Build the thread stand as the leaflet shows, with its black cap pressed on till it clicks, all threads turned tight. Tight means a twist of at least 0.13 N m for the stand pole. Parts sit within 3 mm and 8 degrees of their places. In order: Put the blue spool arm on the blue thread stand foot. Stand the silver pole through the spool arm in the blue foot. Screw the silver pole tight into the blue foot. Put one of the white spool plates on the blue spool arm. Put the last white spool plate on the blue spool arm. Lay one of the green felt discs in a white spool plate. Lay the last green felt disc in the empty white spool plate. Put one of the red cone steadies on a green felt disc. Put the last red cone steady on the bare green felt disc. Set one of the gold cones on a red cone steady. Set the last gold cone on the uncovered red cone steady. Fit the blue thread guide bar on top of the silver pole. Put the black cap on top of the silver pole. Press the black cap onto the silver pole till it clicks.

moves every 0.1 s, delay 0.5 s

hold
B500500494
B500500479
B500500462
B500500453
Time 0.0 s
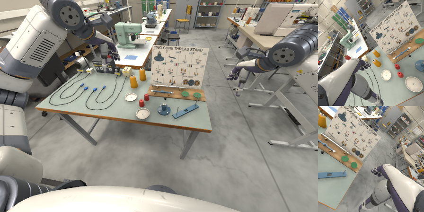C548 R586572348500600500516500599096t515488623i521606624m504606625r487607622l472604602e630562267 L448556368500600500484500401096t515512623i521394624m504394625r487393622l472396602e385552306

B500500456
B500500469
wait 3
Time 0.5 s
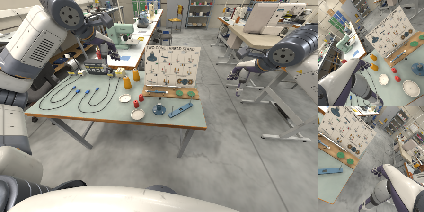C548 R586572348500600500516500599096t515488623i521606624m504606625r487607622l472604602e630562267 L448556368500600500484500401096t515512623i521394624m504394625r487393622l472396602e385552306

hold
hold
hold
hold
hold
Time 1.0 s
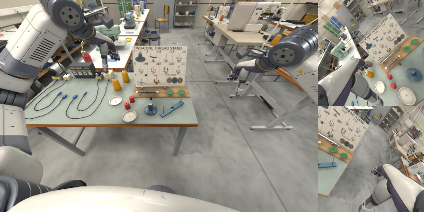C548 R586572348500600500516500599096t515488623i521606624m504606625r487607622l472604602e630562267 L448556368500600500484500401096t515512623i521394624m504394625r487393622l472396602e385552306

hold
Li501500500r500513502l500503502
Li502500500m501500500r500546492l502524507
Li502500500m502500500r502560468l506556494
Lr503547450l507560465
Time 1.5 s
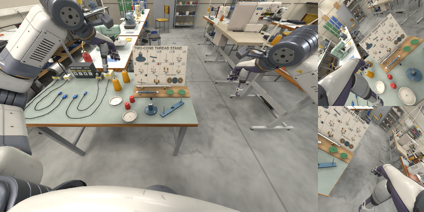C548 R586572348500600500516500599096t515488623i521606624m504606625r487607622l472604602e630562267 L448556368500600500484500401096t515512623i521394624m504394625r487393622l472396602e385552306

Lr502519456l504536454
Lr501504477l501507468
Ll500499487
Lr500500498
Lr500500499l501500498
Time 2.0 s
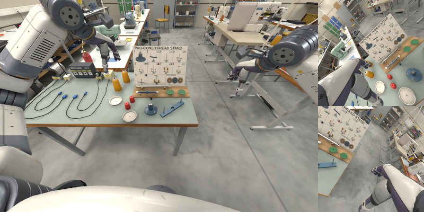C548 R586572348500600500516500599096t515488623i521606624m504606625r487607622l472604602e630562267 L448556368500600500484500401096t515512623i523395624m505394625r488451601l476441604e385552306

Ri501500500r500487501l500497502 Ll501500498
Ri502500500m501500500r500460494l502476507
Ri502500500m502500500r502440468l506444494 Ll500500499
Rm502500500r503451451l507440465
Rr503478455l504465454
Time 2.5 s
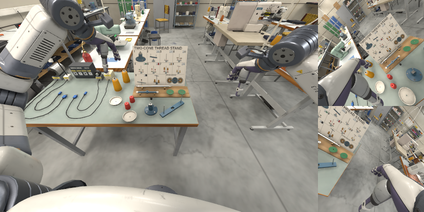C548 R586572348500600500516500599096t515488623i521606624m504606625r487607622l472604602e630562267 L448556368500600500484500401096t515512623i523394624m506394625r490460567l479462561e385552306

Rl501493468
Rl500501487
Rt500502501i500497501m500498500r500500497l501501495
R494505500500498500500t500512501i500485501m500488500
R485512501500495500500t500511501m500488500
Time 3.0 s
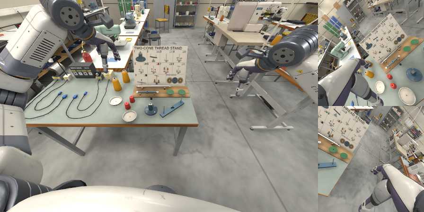C548 R586572348500600500516500599096t515488623i523606624m506606625r490540575l479537574e630562267 L448556368500600500484500401096t515512623i523394624m506394625r490460567l479461560e385552306

R473522502500492500500t500513500i501489500m500488500
R463530504500489500500t500512500i501490500m500488500
R458534505500486500500t500513500i500489500m500488500
R457535506500486500500t500512500i500489500m500488500
R458535507500486500500t500510500i500497500m500496500l500500499
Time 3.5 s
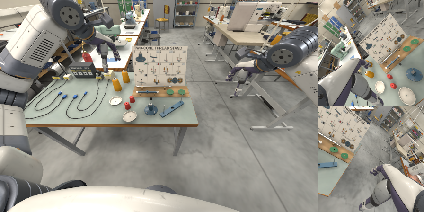C548 R583574348500600500513500599082t515498624i523592626m506596625r490540566l479539560e629563268 L448556368500600500484500401096t515512623i523394624m506394625r490460567l479461560e385552306

R458535508500486500500t500499500i500499500m500499500
R459536510500485501500t500506499i499494499m500495499
R460536512500485501500t502527494i499483497m500484496r500500498l500500498
R461536514500485500500t500503500i500498500m500498500r499500500l500499500
R461535515501485500500t499492501i501506501r500500501l500500501
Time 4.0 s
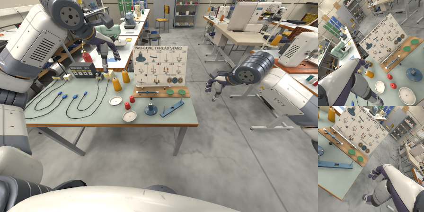C548 R562591351500600500490500599049t515516624i524578626m506580625r490540566l479539560e623571275 L448556368500600500484500401096t515512623i523394624m506394625r490460567l479461560e385552306

R461536517501485500500
R463535520501484500500
R469531520500485501500i500501500e473514514
R475525518500488501500e475512512
R483517514501491500500
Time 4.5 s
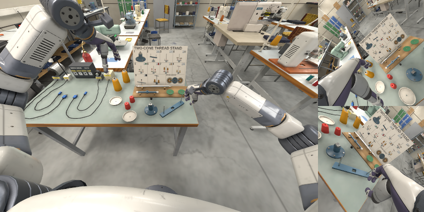C548 R541610358500600500463501593036t515523624i524573625m506575625r490540566l479539559e612581284 L448556368500600500484500401096t515512623i523394624m506394625r490460567l479461560e385552306

R490511509501494500500
R496505505
R498502503500499500500
hold
hold
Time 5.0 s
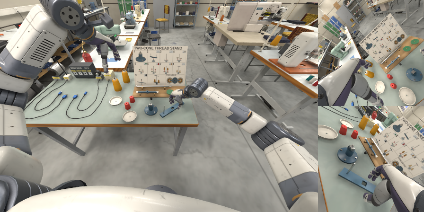C548 R526625368500600500442500581045t514517624i524577626m506577625r490540566l479539560e599587291 L448556368500600500484500401096t515512623i523394624m506394625r490460567l479461560e385552306

hold
R500508500
R500516500500499501500
R500518500
R500514500500500500500t501505500i500495500m500495500
